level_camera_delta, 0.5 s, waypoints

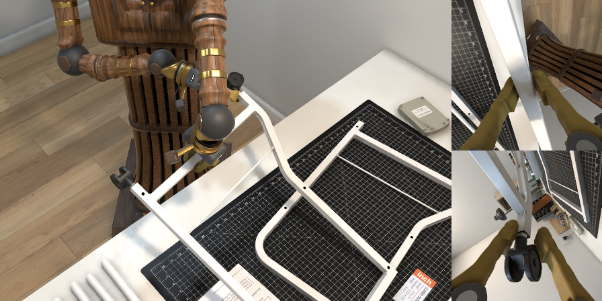R 33 895 949, 90 13 -42, 23 68 70, 25. L -59 913 746, -24 93 28, -72 -36 59, 17. Camera 1878, 1 76 65, 100 -1 0

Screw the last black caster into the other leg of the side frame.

R498498498500500500484 L499499501501499500483
